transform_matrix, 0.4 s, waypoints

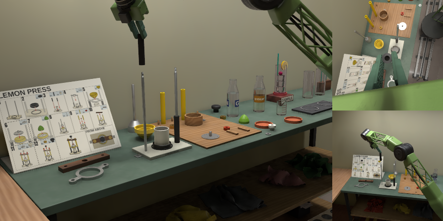R 948 0 429, -24 -49 -84, -90 44 0, 19. Base. Camera 760 1393 536, 8 -96 -25, -100 -7 -3
matrix: -0.369 -0.897 -0.242 0.948 -0.754 0.441 -0.487 0.000 0.544 0.002 -0.839 0.429; gripper: 0.019
base: 0.000 0.000 0.000

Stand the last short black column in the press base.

matrix: -0.370 -0.897 -0.240 0.948 -0.754 0.441 -0.487 -0.001 0.543 0.001 -0.840 0.284; gripper: 0.010
